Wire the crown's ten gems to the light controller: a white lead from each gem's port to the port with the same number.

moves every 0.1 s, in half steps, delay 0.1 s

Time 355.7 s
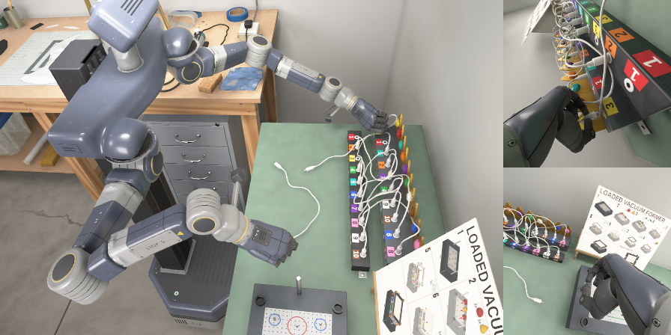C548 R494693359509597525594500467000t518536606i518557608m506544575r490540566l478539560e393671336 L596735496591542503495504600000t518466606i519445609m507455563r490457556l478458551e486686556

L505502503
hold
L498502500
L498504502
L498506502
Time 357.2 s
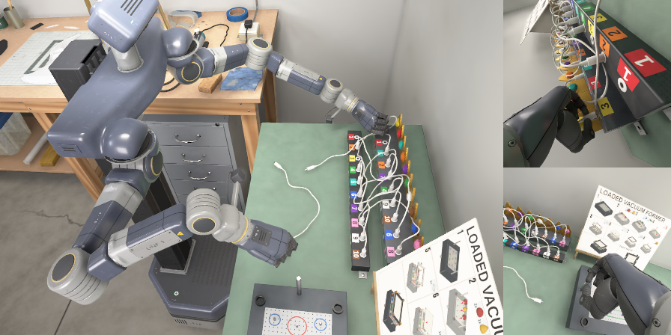C548 R494693359509597525594500467000t518536606i518557608m506544575r490540566l478539560e393671336 L596737496591542503495504600000t516465607i519445609m507455563r490457556l478458551e485688555

L494514501i505520485
L496520503
L496522503
L496524503
hold
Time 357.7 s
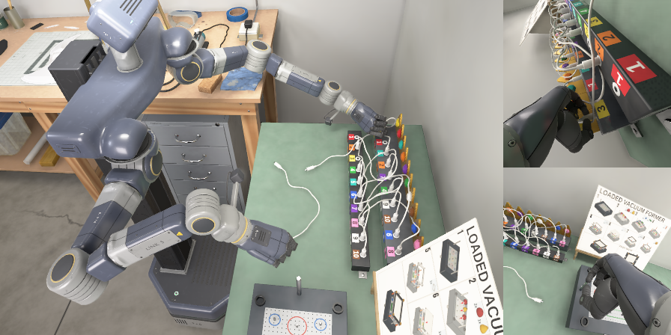C548 R494693359509596525594500467000t518536606i518557608m506544575r490540566l478539560e393671336 L595739496591542503495504600000t515465606i518445609m507455563r490457556l478458551e485691554

L496518503
L498510502
L498502500
hold
L496502501
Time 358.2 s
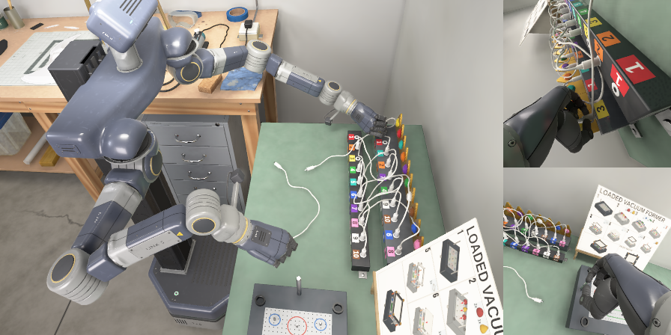C548 R494693359509597525594500467000t518536606i518557608m506544575r490540566l478539560e393671336 L595739496591542503495504600000t515465606i518445609m507455563r490457556l478458551e485690555

hold
hold
L496500501t504482489i504517487m500500501r500500501l500500501
L498498500t503492496i501506494m500501505r500501502l501501503
Lt502505499i499491498m500501509r500501505l501502507
L496496501t501509501i498486499m500501509r500502505l500502505
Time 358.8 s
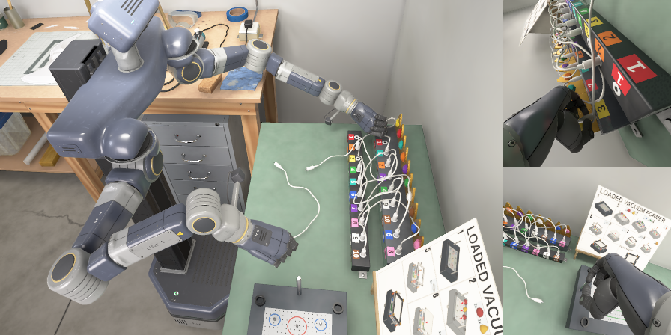C548 R494693359509597525594500467000t518536606i518557608m506544575r490540566l478539560e393671336 L595739496591542503495504600001t516465606i518443608m507456567r490458559l479460554e485689555

L496496499t500511501i498486500l500501503
L494492501i499492500r500500502l500500502
L482490499t500503500i500498500m499500502r500500502
L472484501r500500502
L460478501m500500501r500500502l500500501
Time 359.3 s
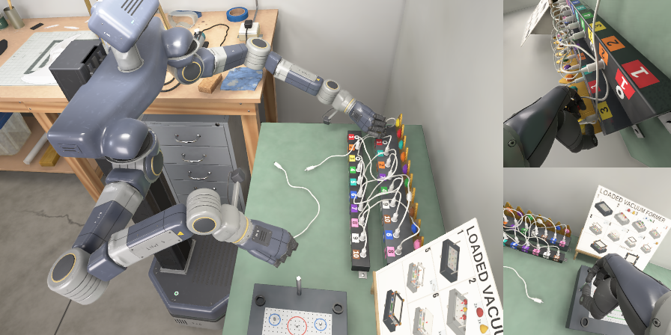C548 R494693359509597525594500467000t518536606i518557608m506544575r490540566l478539560e392671336 L592737495591542503495504600017t517476607i517430608m506457574r490459563l478460558e483688558

L449470500r500500502
L445466499
L447464497498496502500r500501501l501500501
L438464494494476513500r500501501
L424462492489458522500
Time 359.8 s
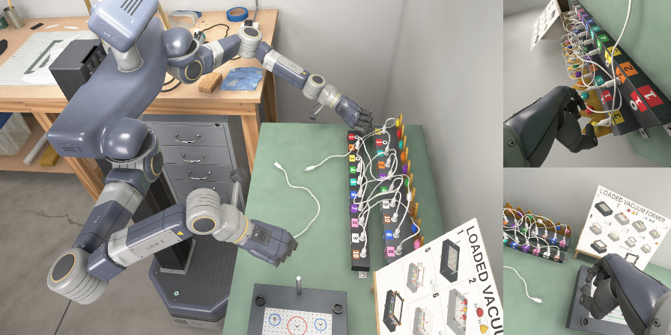C548 R494693359509597525594500467000t518536606i518557608m506544575r490540566l478539560e393671336 L578728495588546509487505599017t517476607i517431608m506457574r490460566l479461560e477679568

L400462494482460523500
L386466495473470521500
L397478489469474523500
L420496483470476529500
L449514476474472537500e520490487
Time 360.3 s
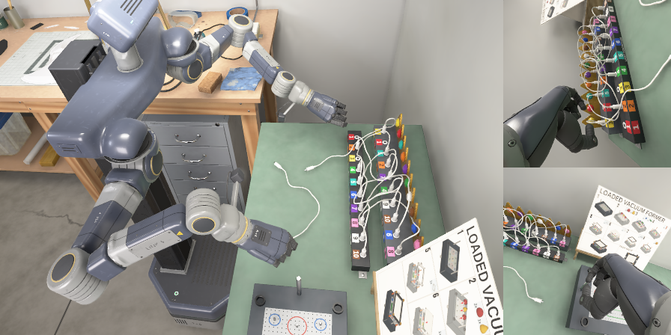C548 R494693359509597525594500467000t518536606i518557608m506544575r490540566l478539560e393671336 L551722492570569520456520587017t517476607i517431608m506457574r490460566l479461560e470674574

L467528473475468545500
L475532472474468551500
L478532475471470556500
L476532480464480561500
L477532482456492562500e500500500
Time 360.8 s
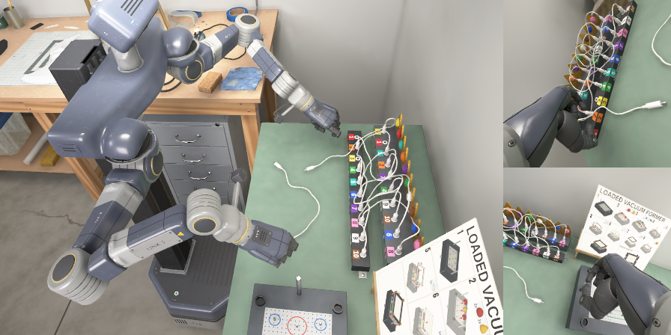C548 R494693359509597525594500467000t518536606i518557608m506544575r490540566l478539560e393671336 L542732485523597510427511567017t517476607i517430608m506457574r490460566l479461560e478671568

L479532485451500559500e481558507
L481534483448506555500e471612499
L471546474450508553500e475620482
L460564464458510550500e483604468
L455570459471508535500e488576467
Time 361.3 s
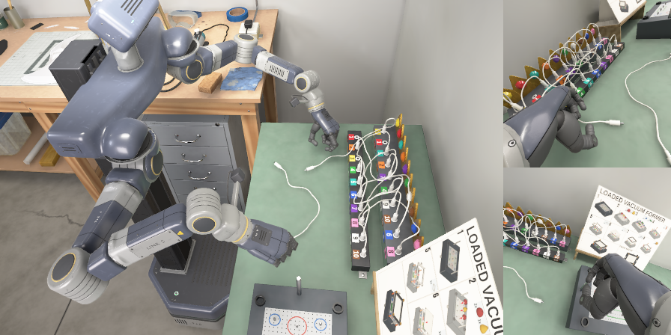C548 R494693359509597525594500467000t518536606i518557608m506544575r490540566l478539560e393671336 L533745477472590468427501568017t517476607i517431608m506457574r490460566l479461560e473694565

L457562463
L469540475
L484518490
hold
L498500502
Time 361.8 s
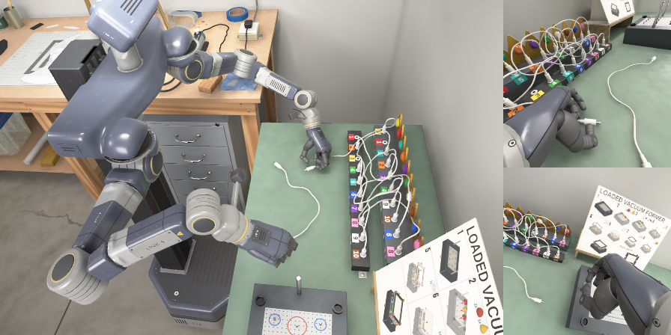C548 R494693359509597525594500467000t518536606i518557608m506544575r490540566l478539560e393671336 L526754471466587464428500569017t517476607i517430608m506457574r490460566l479461560e471701562

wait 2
L498502500t500499500i500501500
L498512500t501495499i501505500
L498524502
L498522502i500505500
L498514502t500498500i500505500
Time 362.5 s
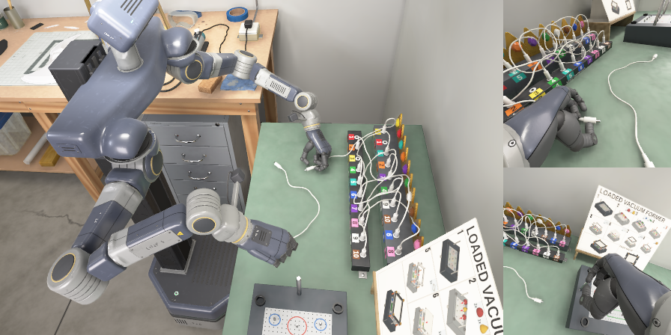C548 R494693359509597525594500467000t518536606i518557608m506544575r490540566l478539560e393671336 L526758471466587464428500569011t517472606i518435608m506457574r490460566l479461560e470703561

L498506502i500505500
L498502500t500498500i501505500
Lt500497500i501505500
Lt500496500i501505500
Li499500500
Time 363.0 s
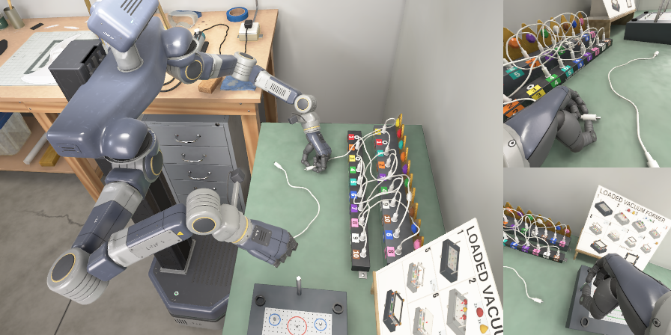C548 R494693359509597525594500467000t518536606i518557608m506544575r490540566l478539560e393671336 L526759471466587464427500569004t518469606i519442608m506457574r490460566l479461560e470704561

Lt500496499i500504498m500500499r500500499l500500499
Lt501492496i502509495m500500497r500500497l500500497
Lt501490495i502511494
L498492500t500494497i501507497m500500497r500500497
L498482500t500495498i501505499m500500497r500500497l501499498
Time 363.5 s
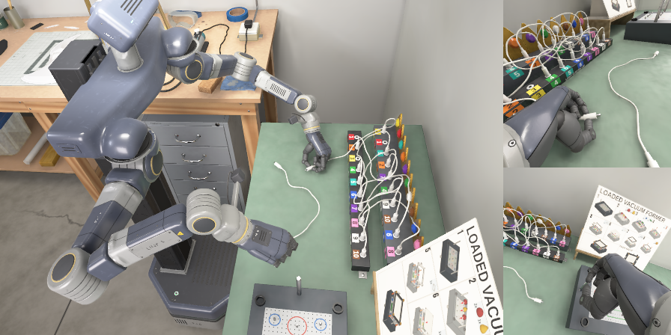C548 R494693359509597525594500467000t518536606i518557608m506544575r490540566l478539560e393671336 L526759471466587464428500569001t518467606i519445607m507457572r490460563l479461557e470704561

L498470502m500500497l501499498e508482509
L498462502i501505498m500500497r500500497l501499498e508476511
L498456500m500500497r500500497l500500498e508478509
L500454500e508478509
L498462502m500500497r500499497l500500498
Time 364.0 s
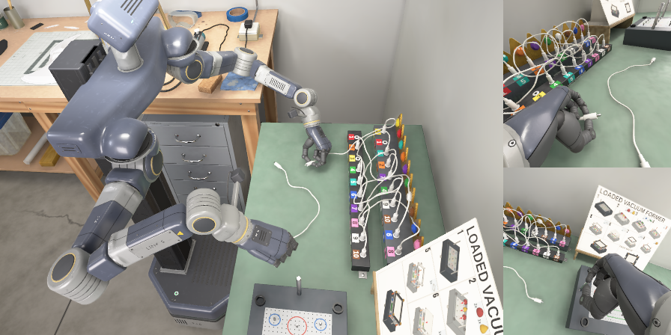C548 R494693359509597525594500467000t518536606i518557608m506544575r490540566l478539560e393671336 L526750471466587464427500569001t518467607i519444608m507457567r491460559l479460554e472698564

L498470502
L498482500
Lm500499498r499499499l500499499
L498498500
hold
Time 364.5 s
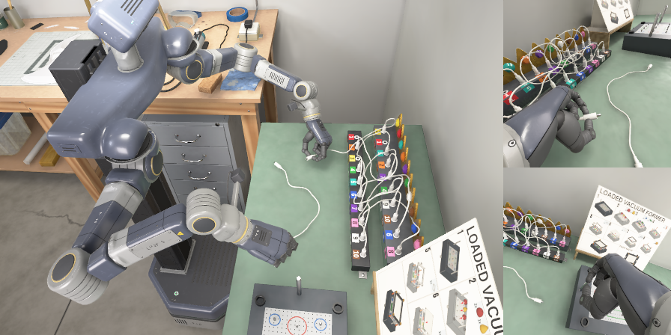C548 R494693359509597525594500467000t518536606i518557608m506544575r490540566l478539560e393671336 L526744471466587464427500569002t518467607i519444608m507456563r490458556l478459552e472696565

Lm500499499r500498499l500499499
hold
hold
hold
L498500500
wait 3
L502486502517496479500
L508472501535492456500
L512462498543496442500t500494497i501506497
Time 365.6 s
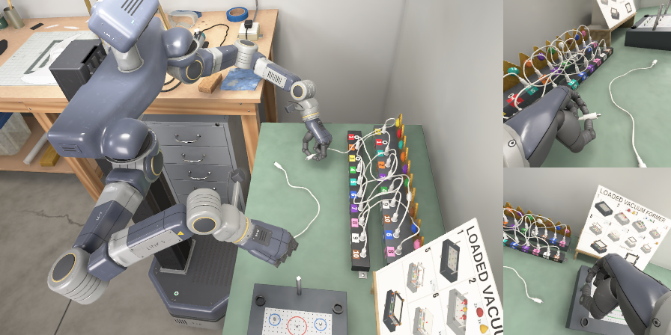C548 R494693359509597525594500467000t518536606i518557608m506544575r490540566l478539560e393671336 L528742472481595475426503567002t518467607i519444608m507455562r490457556l478458551e474688567

L512460496542500438500
L516458497542504436500
L518460501542506434500
L521462503539510431500t500493496i501507496
L521466503537514429500t500492495i501508495
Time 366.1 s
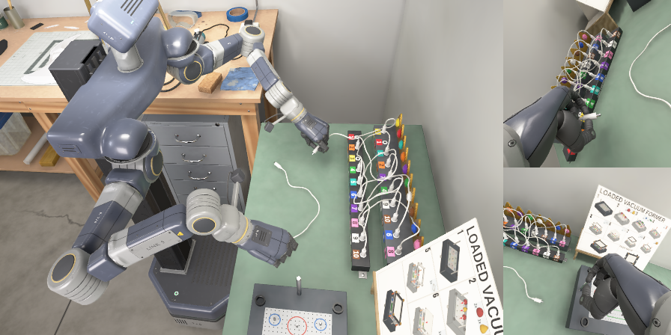C548 R494693359509597525594500467000t518536606i518557608m506544575r490540566l478539560e393671336 L535732472539591512436518574002t518467607i519444608m507455562r490457556l478458551e481681563

L527474504535520433500t500490495i501509495
L535484504536526437500t500489494
L550498506536532447500t500491495e498496502
L560510504534536458500t500492496i501507496e499488506
L576522504531540466500t500493497i501506497e501490504
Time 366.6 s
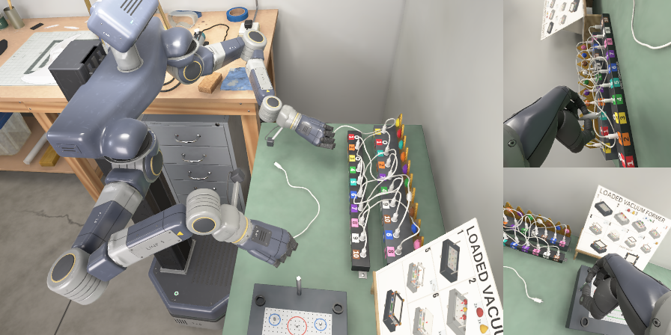C548 R494693359509597525594500467000t518536606i518557608m506544575r490540566l478539560e393671336 L548728473583552518469517593001t518466607i519445607m507455562r490457556l478458551e481683562

L585532502525540478500t500492496i501507496e504500497
L581536501515532493500t501491495i502509496e510506486
L573538498505522507500t501490494i502510495e514514477
L552538495499512508500t501488493i502511494e510526476
L530534497
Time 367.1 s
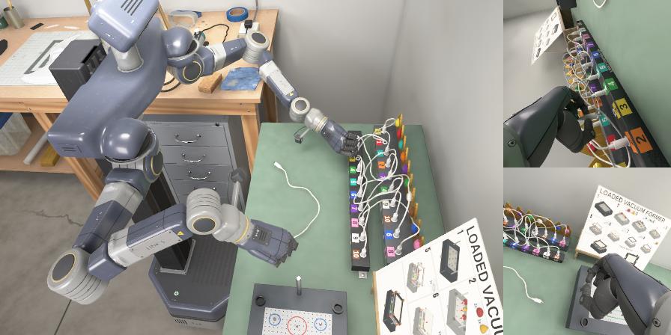C548 R494693359509597525594500467000t518536606i518557608m506544575r490540566l478539560e393671336 L568738472589546502494506600001t518466607i520445608m507455562r490457556l478458551e484685558

L512524500t501489494
L502514502t500493496i498507497
L498506502t501494497i498505498
hold
Li501506497
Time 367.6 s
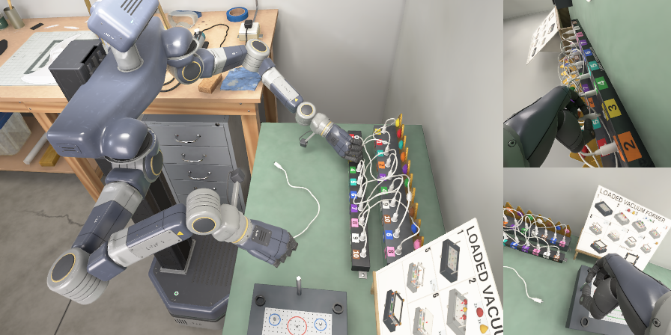C548 R494693359509597525594500467000t518536606i518557608m506544575r490540566l478539560e392671336 L570742472589546502494507600002t518466607i519445608m507455562r490457556l478458551e483691557

L498500500
hold
hold
hold
L500502502
L500506502
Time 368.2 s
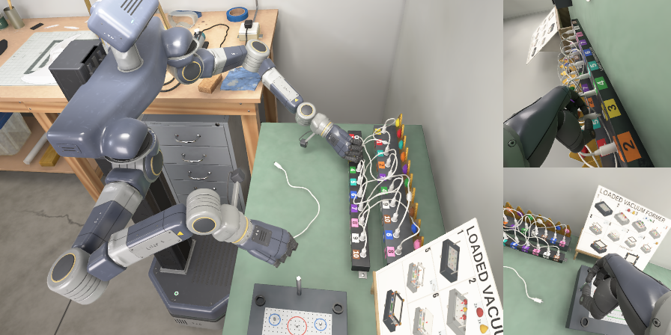C548 R494693359509597525594500467000t518536606i518557608m506544575r490540566l478539560e393671336 L570742472589546502494507600002t518466607i519445608m507455562r490457556l478458551e483691557

L500506500
L500504500
L498504502
L498506502
L498506502
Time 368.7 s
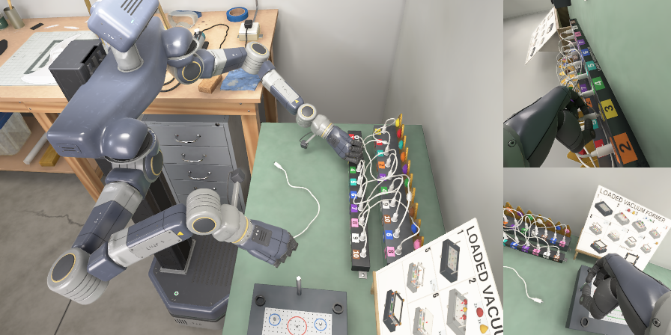C548 R494693359509597525594500467000t518536606i518557608m506544575r490540566l478539560e393671336 L570744472589546502494507600002t518466607i519445608m507455562r490457556l478458551e482693556

L498506500t500493496i501507496
Lt501491496i501508496
Lt501490495i501509495
Lt502489494i502510494
Lt502488494i502511494
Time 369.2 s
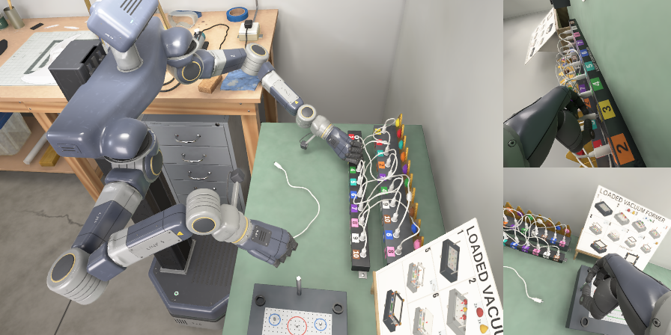C548 R494693359509597525594500467000t518536606i518557608m506544575r490540566l478539560e393671336 L570745472589546502494507600001t517466607i519445608m507455562r490457556l478458551e482694556

L498502502t503485492i503514492
L495502505t503480488i503518488m500500501
L491504510i502518488
L491508510
L493512507
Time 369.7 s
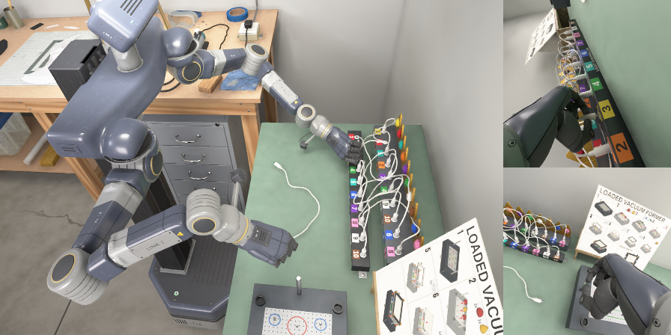C548 R494693359509596525594500467000t518536606i518557608m506544575r490540566l478539560e393671336 L570745472589546502494507600001t517465607i519445608m507455563r490457556l478458551e481695557

L495514507m500500499
L497520507
L497524509
L497522509
L497522507
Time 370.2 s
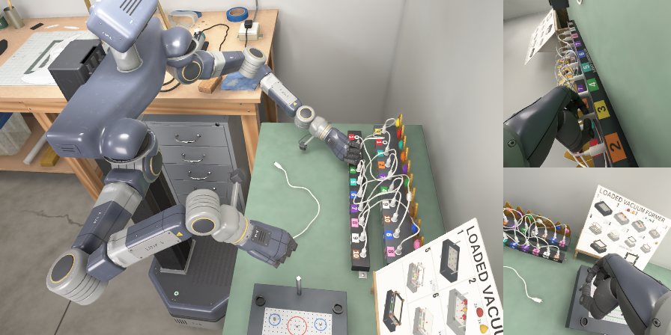C548 R494693359509596525594500467000t518536606i518557608m506544575r490540566l478539560e393671336 L569747473589545502494508600000t516465607i519444608m507455562r490457556l478458551e479698557

L497518507
L497510505
L496504503
L496502503
hold
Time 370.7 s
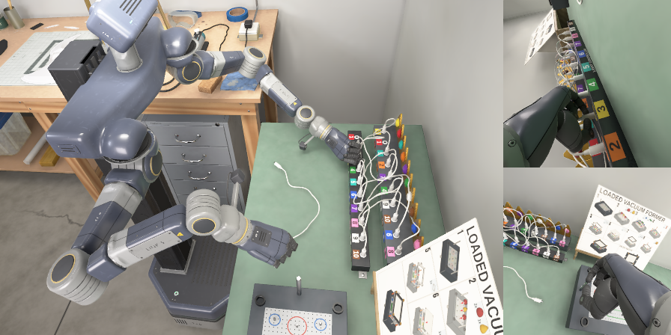C548 R494694359509596525594500467000t518536606i518557608m506544575r490540566l478539560e393671336 L570746473589546502494507600000t516465607i519444608m507455562r490457556l478458551e480697557

hold
L497502505t503483490i504517489m500500501r500500501l501501501
L496500503t501493495i501505495m500501505r500501502l501502503
Lt500504499i499492499m500502508r500502505l501502506
L496498503t500508500i499487500m500501506r500502508l501502507
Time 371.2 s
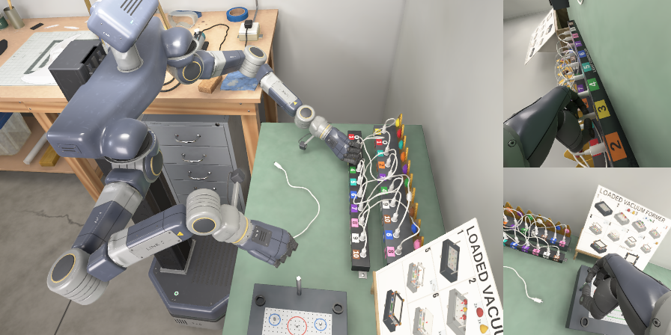C548 R494693359509597525594500467000t518536606i518557608m506544575r490540566l478539560e393671336 L569746473589546502494507600001t517465607i519444607m507456565r490458557l479459553e480696557

Lt500510501i498486501r500502507l500501505
L494492501t500509502i499492500m500500505l500501503
L484488501t500504500i499496500r500500502
L472484501t500501499
L460478501i500501500
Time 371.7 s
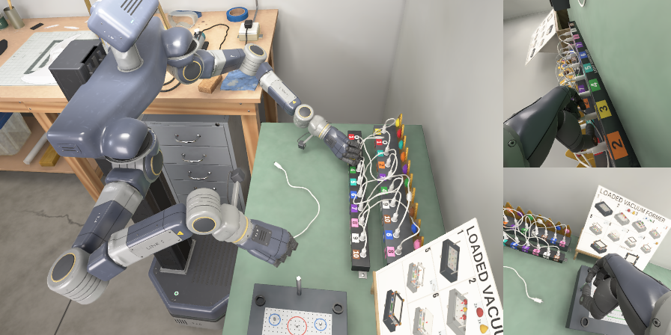C548 R494693359509597525594500467000t518536606i518557608m506544575r490540566l478539560e393671336 L567745473589546502494507600018t517476607i517430608m507457574r490460565l479461559e479694559

L451470500
L447466501
L447462497498498502500e507448517
L444456483492494515500e525426502
L438452466485488531500e538408486
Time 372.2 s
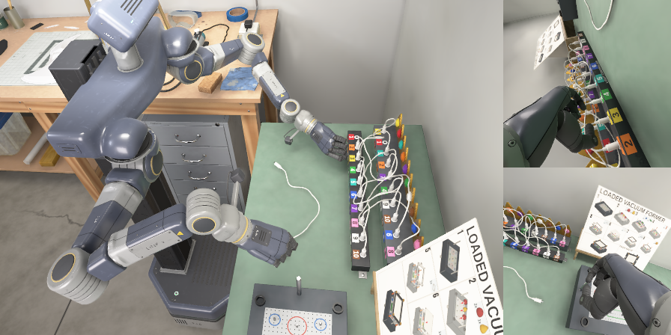C548 R494693359509597525594500467000t518536606i518557608m506544575r490540566l478539560e393671336 L554736472588548502493508599017t517476606i517431608m507457574r490460566l479461559e481680564

L424450448479482542500
L416450435474476549500
L420466422470472552500
L433484414468470552500e545498430
L446500410470470554500e544516422
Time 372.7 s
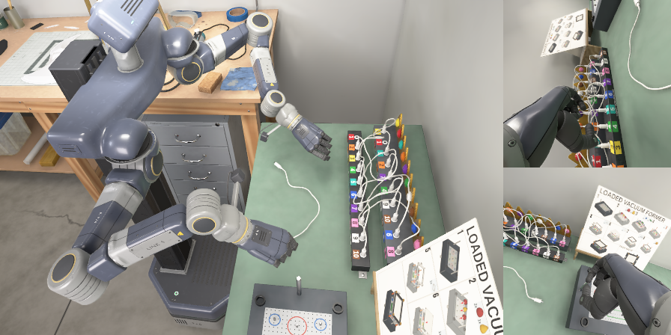C548 R494693359509597525594500467000t518536606i518557608m506544575r490540566l478539560e393671336 L533726455560580502467523591017t517476606i517431608m507457574r490460566l479461559e492666551

L455506410470470552500e536532425
L457510412470470550500e527546431
L457510414470468550500e520550428
L458510416469466548500e512558429
L458510416469464546500e506560428
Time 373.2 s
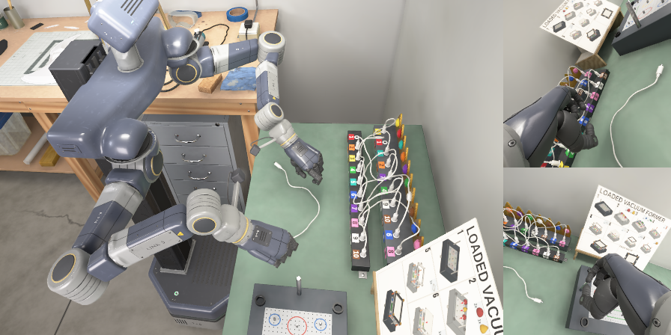C548 R494693359509597525594500467000t518536606i518557608m506544575r490540566l478539560e393671336 L519729430517598488431520569017t517476606i517431608m507457574r490460566l479461559e499678531

L455512414469462544500e500562427
L455516412468460542500e492566426
L453528411468460538500e481572424
L451544411469464532500e473572423
L455566422479474518500e468564430
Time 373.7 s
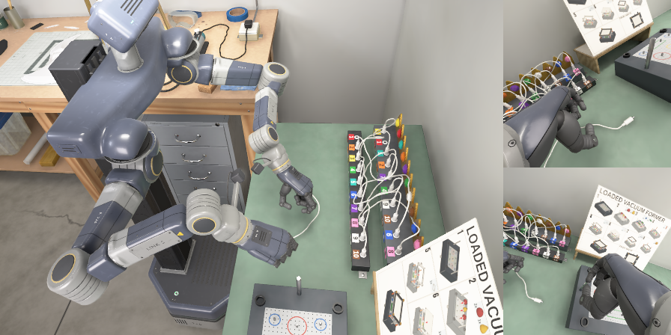C548 R494693359509597525594500466000t518536606i518557608m506544575r490540566l478539560e393671336 L506735404488591460407503536017t517476606i517431608m507457574r490460566l479461559e496696510

L463582437489484506500e465554439
L472578452494492501500e470540452
L480564467e478526465
L489536484
L495512497
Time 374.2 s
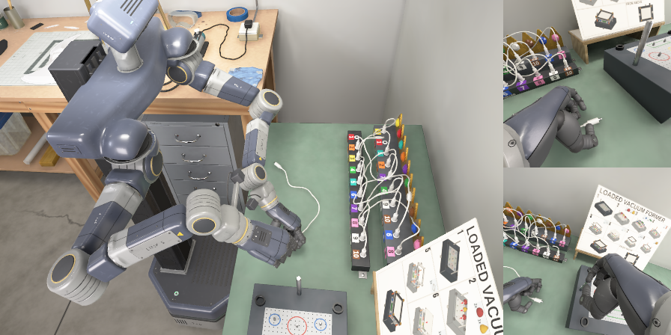C548 R494693359509597525594500467000t518536606i518557608m506544575r490540566l478539560e393671336 L498754389487587452403500525017t517476606i517431608m507457574r490460566l479461559e489706499

L498500502
hold
hold
hold
L500498502
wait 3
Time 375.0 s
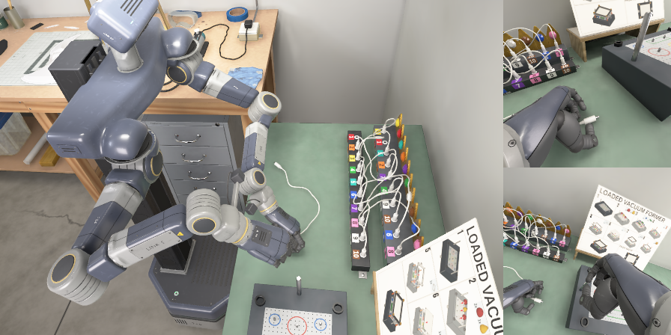C548 R494693359509597525594500467000t518536606i518557608m506544575r490540566l478539560e393671336 L498754389488587452403500525017t517476606i517431608m507457574r490460566l479461559e489706498

L500510502t500495500i500505500
L500522502500498500500
L498524502i500505500
L496516503i500505500
Lt500499500i500505500
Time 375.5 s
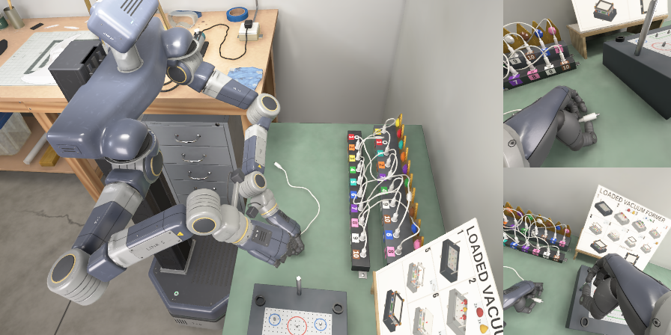C548 R494693359509596525594500467000t518536606i518557608m506544575r490540566l478539560e393671336 L498759389488587452403500524009t517471606i518437608m507457574r490460566l479461559e488708498

Lt500498500i500505500
Lt500497500i500505500
Lt500496500i501505500
Lt500496500i501505500
Lt500499500i500501500
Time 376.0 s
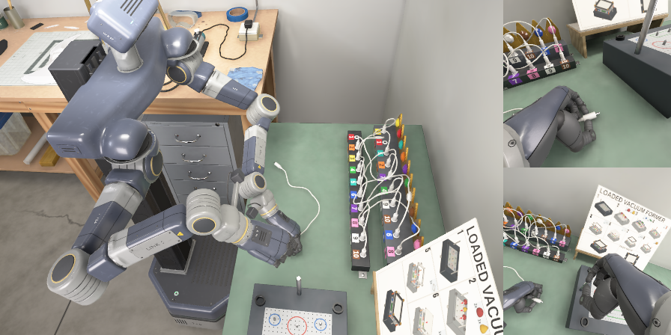C548 R494693359509597525594500467000t518536606i518557608m506544575r490540566l478539560e393671336 L498759389488587452403500524002t517467606i519443608m507457574r490460566l479461559e488708498

Lt501496498i501505497m500500499r500500499l500500499
Lt501491496i502509495m500500497r500500497l500500498
L498492500t501490495i502510494l501500497
L498482500t500494497i500507497m500500497r500500497l501499497
L498470502t501495498i500506498m500500497r500500497
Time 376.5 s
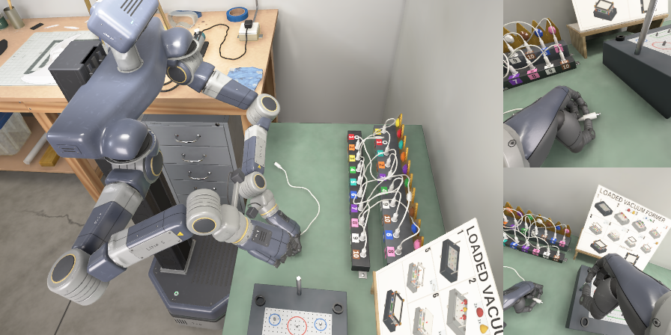C548 R494693359509596525594500467000t518536606i518557608m506544575r490540566l478539560e393671336 L498757389488587452403500524000t518466606i519445608m507457571r490460563l479461557e488708498

L501460504m500500497l501499498e512482500
L498456502i501506497m500500497r500500497l500500498e516476497
L498456502m500500497l500500498
L498462502m500500497r500499497l500500498
L498468502
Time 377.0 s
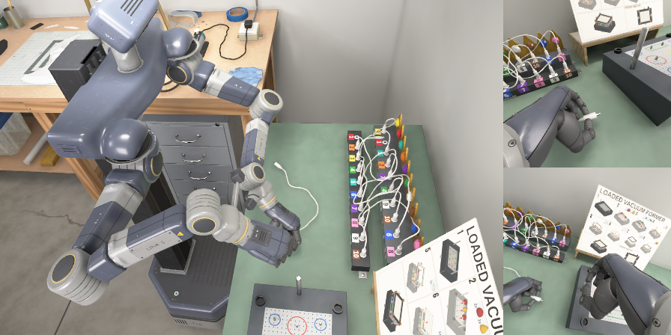C548 R494693359509596525594500467000t518536606i518557608m506544575r490540566l478539560e393671336 L498747389488587452403500524001t518466607i519445609m507456566r491459559l479460553e491703498

L498482502m500500497r499499498l500499498
hold
hold
Lm500499499r500499499l500499499
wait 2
L517484530508508488500
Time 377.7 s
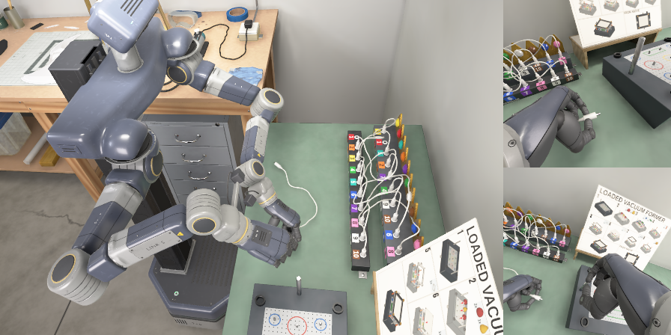C548 R494693359509597525594500467000t518536606i518557608m506544575r490540566l478539560e393671336 L498745389488587452403500524001t518466607i519445609m507455563r490458556l478458551e491702498

L534470559520518474500e527462540
L548458581529524465500t500494497r500499500e536442555
L554454592532528460500e535432565
L557454598535528458500e530428570
L557454598537530455500t501493496i502508495e522424571
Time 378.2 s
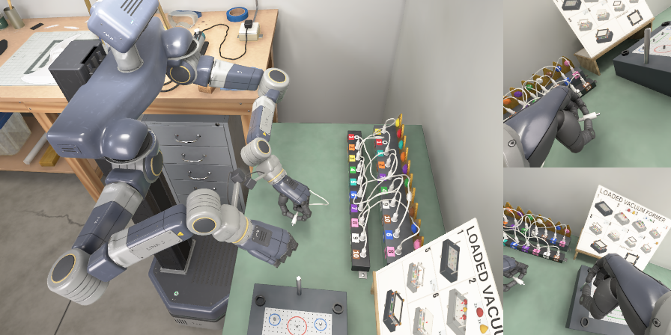C548 R494693359509596525594500467000t518536606i518557608m506544575r490540566l478539560e393671336 L512735411510597476415521548001t517466606i519445609m507455563r490457556l478458551e499688514

L557454598537530455500t501492496i502509495e513424577
L557456598535530456500t501493497i502508496e503422581
L557456600535530456500t500495498i500506497e494420584
L557458600535530456500e485420580
L563466597534528460500t501495497e475430579
